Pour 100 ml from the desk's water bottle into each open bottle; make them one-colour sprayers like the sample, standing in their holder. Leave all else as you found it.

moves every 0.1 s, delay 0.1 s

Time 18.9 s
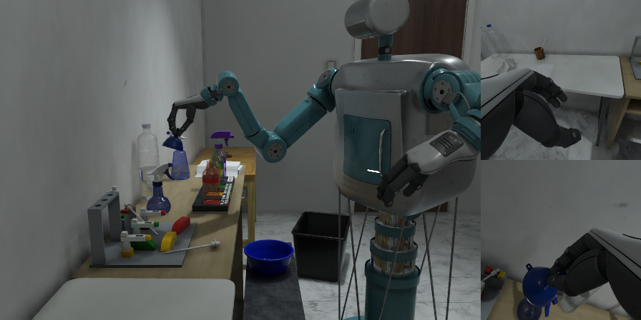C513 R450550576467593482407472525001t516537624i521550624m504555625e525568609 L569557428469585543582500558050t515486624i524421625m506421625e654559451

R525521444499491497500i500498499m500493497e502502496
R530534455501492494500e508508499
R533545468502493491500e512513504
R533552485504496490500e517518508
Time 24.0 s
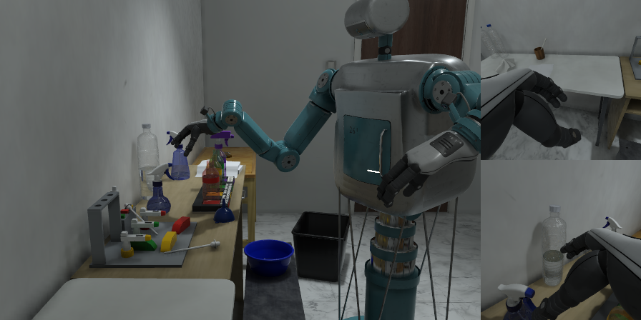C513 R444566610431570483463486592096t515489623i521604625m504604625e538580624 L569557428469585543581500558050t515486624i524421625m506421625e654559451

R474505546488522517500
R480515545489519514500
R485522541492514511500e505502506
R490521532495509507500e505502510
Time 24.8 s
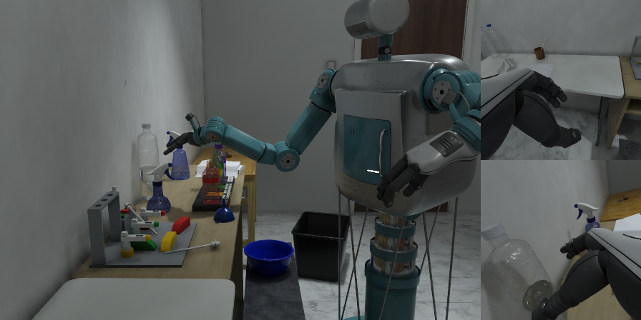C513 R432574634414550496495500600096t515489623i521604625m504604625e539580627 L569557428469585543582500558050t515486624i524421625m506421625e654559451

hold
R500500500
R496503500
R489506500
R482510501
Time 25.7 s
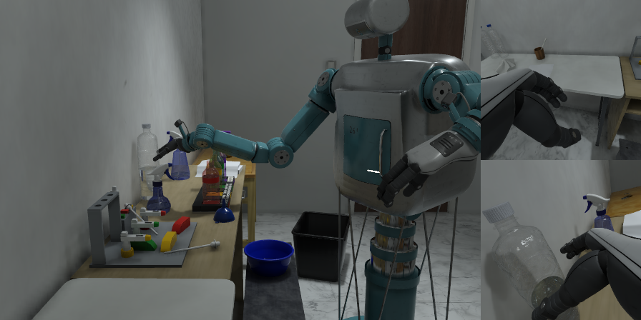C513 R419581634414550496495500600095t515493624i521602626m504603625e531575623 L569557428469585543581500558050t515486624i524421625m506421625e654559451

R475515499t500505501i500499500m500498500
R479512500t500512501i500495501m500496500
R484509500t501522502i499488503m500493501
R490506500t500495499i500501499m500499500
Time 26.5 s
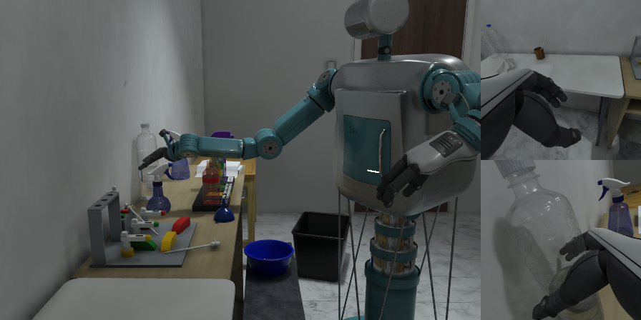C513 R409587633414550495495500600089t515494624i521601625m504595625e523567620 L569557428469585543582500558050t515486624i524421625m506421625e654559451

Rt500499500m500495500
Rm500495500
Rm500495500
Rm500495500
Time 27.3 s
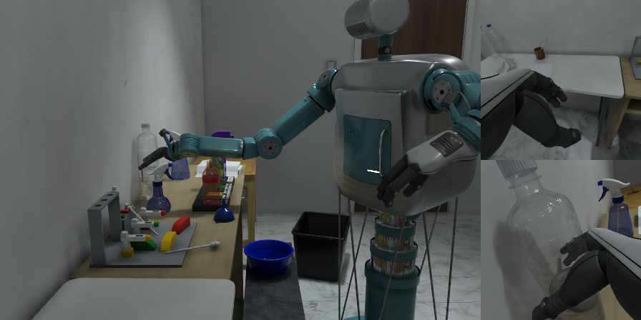C513 R409587633414550496495500600087t515491624i521602625m504585625e523567620 L569557428469585543582500558050t515486624i524421625m506421625e654559451

Rt500511502i500493502m500498500
Rt500521503i500487503m500495499
Rt501526503i500484503m500492499
Rm500492499
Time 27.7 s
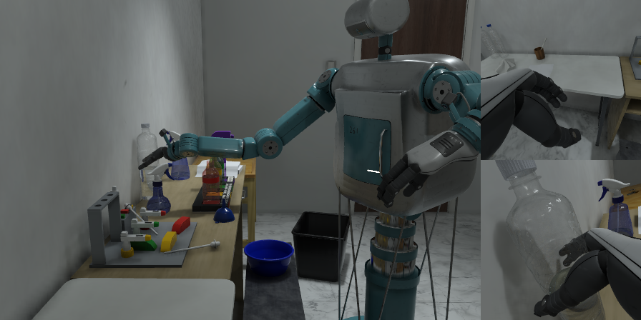C513 R409587633414550495495500600075t515500625i521595627m504583625e523567620 L569557428469585543582500558050t515486624i524421625m506421625e654559451

Rt500520501m500492498
Rt500517501m500492498
hold
hold
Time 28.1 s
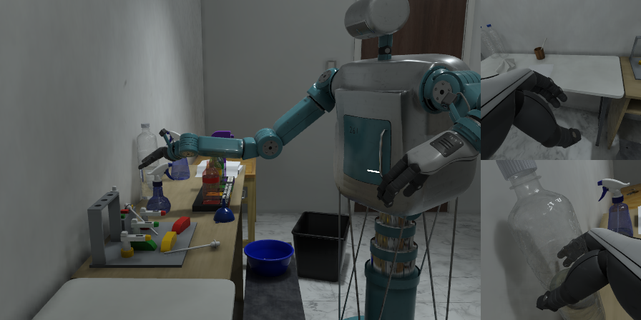C513 R409587633414550495495500600067t515505626i521591628m504582625e523567620 L569557428469585543582500558050t515486624i524421625m506421625e654559451

R502491500
R505481500500499500500
R511468499500497501500
R518460497500496501500e512511511
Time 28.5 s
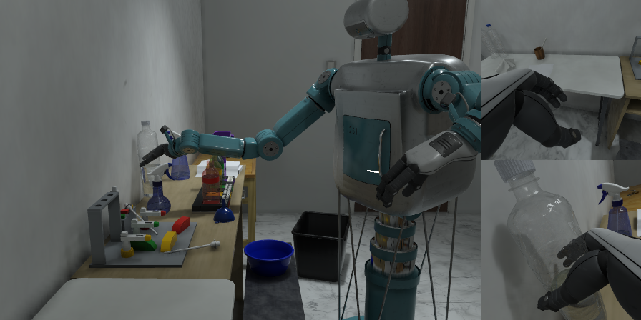C513 R411581633414550494493500600066t514505626i521591628m504582625e525569621 L569557428469585543582500558050t515486624i524421625m506421625e654559451

R526453496500494500500e514511514
R530447495500492500500e512509515
R533444495500491500500e509506515
R533444493500490500500e504502514
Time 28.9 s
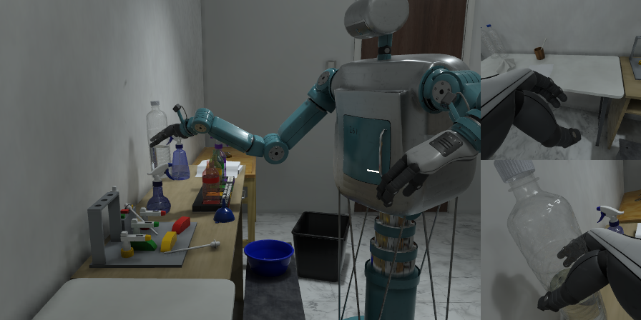C513 R423560631415550485483500599066t514505626i521591628m504582625e530574627 L569557428469585543582500558050t515486624i524421625m506421625e654559451

R534445491500488500500e501498513
R535448488501486500500e499496513
R536459480501480500500t503514501i499494501m501493500e502498514
R535471472500474499500e506501514
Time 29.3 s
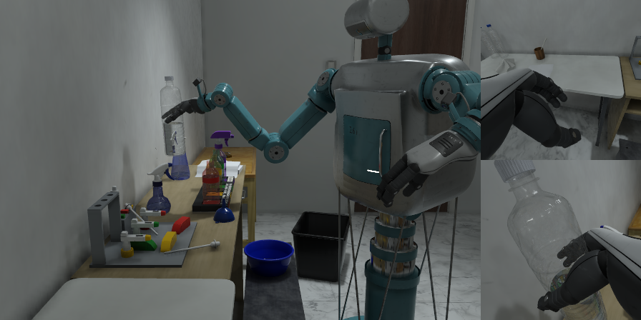C513 R438541626419550468463499593067t514505626i521591628m504582625e531573633 L569557428469585543582500558050t515486624i524421625m506421625e654559451

R532485466500470499500e510504513
R529493463500468500500e512505512
R528498460500467500500e511505511
R528498459499467500500e508503509 L500500500
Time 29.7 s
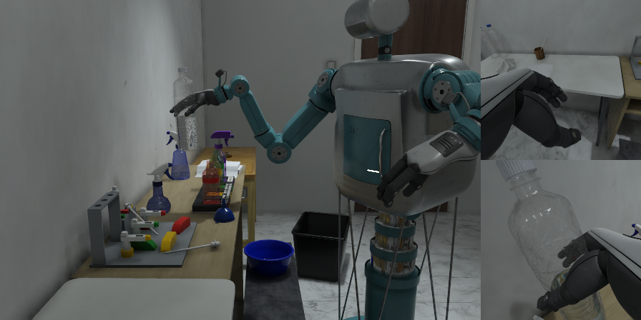C513 R452537610441550437426499568067t514505626i520592628m504581626e536575638 L569557428469585543582500558050t515486624i524421625m506421625e654559451

R528501455499467499500 L496497500500504500500
R527503452500468499500 L492493500501508501500
R526506448500470500500 L486488501502514502500
R525508446499472500500 L481485503502521503500
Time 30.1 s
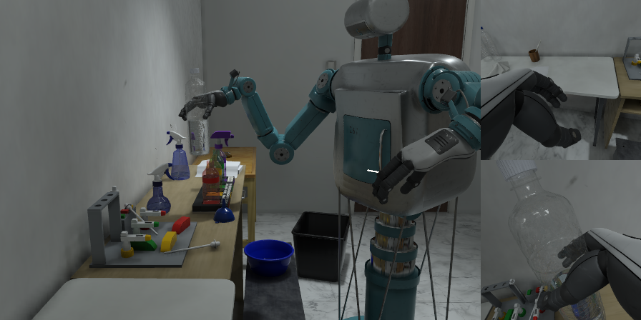C513 R465539590475551418404499529067t514505626i520592628m504581626e538577638 L566554428473584548588501548050t515486624i524421625m506421625e651555447

R524510444499474499500 L477484507501527505500
R523511444500475499500 L476486512501531506500
R523512444500475500500 L477488517501534508500
R523512444500475500500 L478490520501534510500
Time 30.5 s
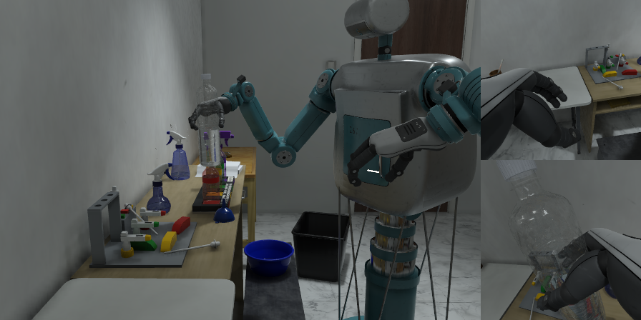C513 R477544567506551414400500493067t514505626i520592628m504581626e538578633 L556548433490581557599508507050t515486624i524421625m506421625e636548441

R523512443499476499500 L479492523500534511500
R524512444499477499500 L480493524498534511500e454489501
R527515446500477499500 L481493524498534512500e461481500
R530518449500478500500 L482494524498534513500e464478501
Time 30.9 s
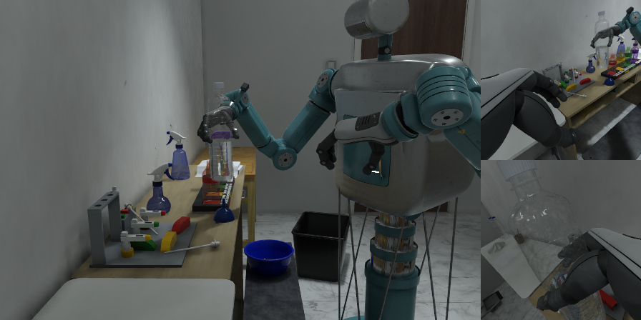C513 R489550544535550421408500460067t514505626i520592628m504581626e536578623 L548545443506582557588522458050t515486624i524421625m506421625e617543440

R534522452500480500500t503514501m499495500 L483495526498533514500e464479504
R537524456500481500500 L483496527498533514500e464479508
R539527460500483500500e507504491 L484496529497533514500e464477510
R540529464500484500500e508505494 L484497530497533514500e464476513
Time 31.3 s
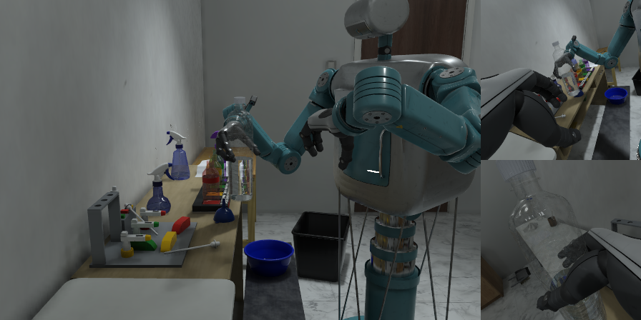C513 R506561526555550434423500436067t515505626i520592628m503581626e539580616 L541544453515586549553535422050t515486624i524421625m506421625e601534442

R540532466500485500500e506503496 L483498532496533514500e465473514
R539535466500485500500e503502495 L483498533496533514500e468466515
R531542469500486500500e499500497 L483499536495533514500e470462518
R522548473500488500500e497498496 L484500538495532513500e470462523
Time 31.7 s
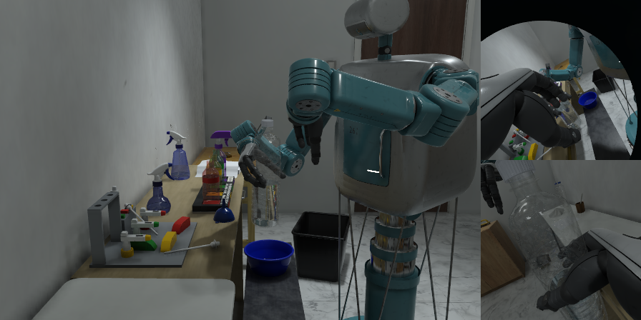C513 R523576513568550447439500421067t515505626i520592628m503581626e541582614 L534543466517592535503535406050t515486624i524421625m506421625e587520448

R511554479500491500500e495496495 L484502541494532513500e469467528
R503554484500493500500e493495493 L484504544493532513500e470473532
R499543490501495500500e494496491 L484506551491532512500e472481534
R498529494e498498490 L485508555490530512500e475488534
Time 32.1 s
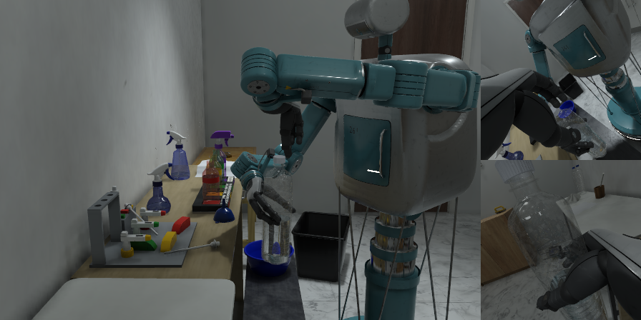C513 R526597506575549456449500414067t515505626i520592628m503581626e539580611 L526544484513598517455521413050t515486624i524421625m506421625e574509461

R498513497500499501500 L490513556490525511500e482493528
R499504499t501513501i501494501 L496517553491519510500
L500516541494513508500
L501511527496508505500
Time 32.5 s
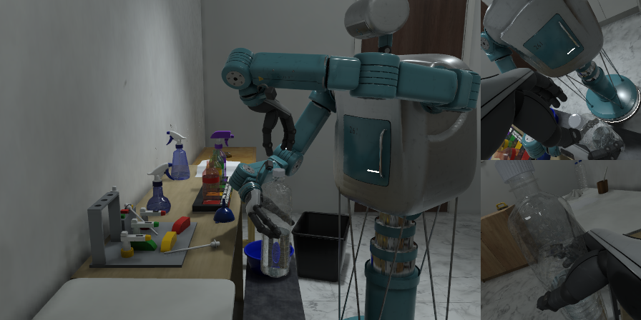C513 R526601506575550456450500414067t514504626i520592628m503581626e539580609 L522550505502600502429502429050t515486624i524421625m506421625e568507470

L501506513
hold
hold
L501500500
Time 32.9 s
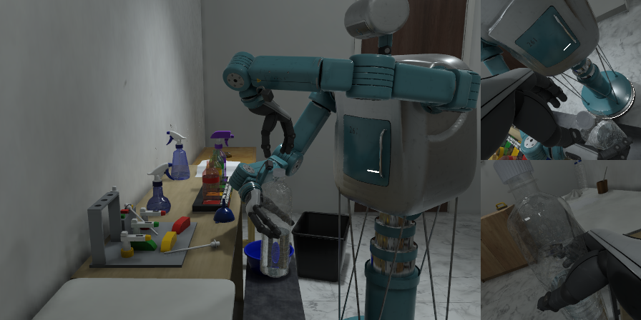C513 R526601506575550456449500414067t514504626i521592628m503581626e539580609 L522552508500600500427500431050t515486624i524421625m506421625e567507471

hold
hold
R500497500500500499500 L500505500
R499496500499500498500 L500511500
